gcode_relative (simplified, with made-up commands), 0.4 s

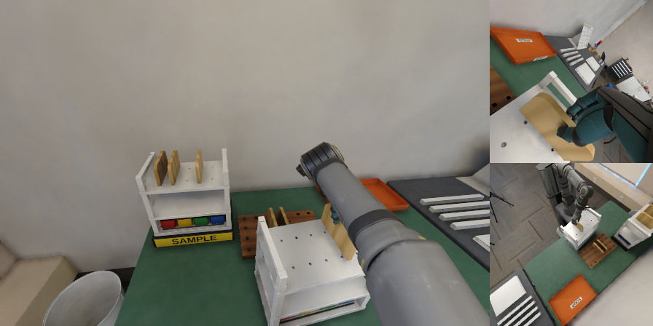R 356 -138 1054, -1 1 -100, 12 -99 -1, 8, tips 13 27 104, 18 48 105, 3 48 105. Base. Camera 28 148 1438, 85 -10 -52, -12 -99 0

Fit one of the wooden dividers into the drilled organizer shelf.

G91 G1 X0.1 Y-0.8 Z-9.0 A0.8 B1.0 C0.6 S0.0
